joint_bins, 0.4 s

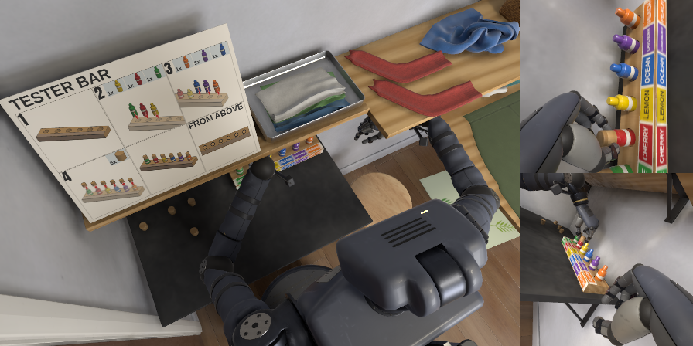R joints 1 52 6 81 118 -74 -73, 469 -386 73, 16 50 -85, 52 69 50, 10, tips 15 29 124, 15 65 125, 6 43 74, -10 40 66, -21 39 60. L joints 39 8 -49 96 12 -77 -5, 578 -14 74, 33 28 -90, -64 77 0, 8, tips 16 -30 124, 16 -62 126, 6 -45 63, -11 -43 56, -22 -42 51. Torso joints 671. Base. Camera 98 219 1085, 38 -20 -90, -47 -88 0

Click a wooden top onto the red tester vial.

127 128 128 128 128 128 128 27 128 128 128 128 128 128 128 128 128 128 128 128 128 128 128 129 127 128 130 129 125 128 0 128 129 129 127 126 129 128 128 128 128 128 128 128 128 128 128 128 128 128
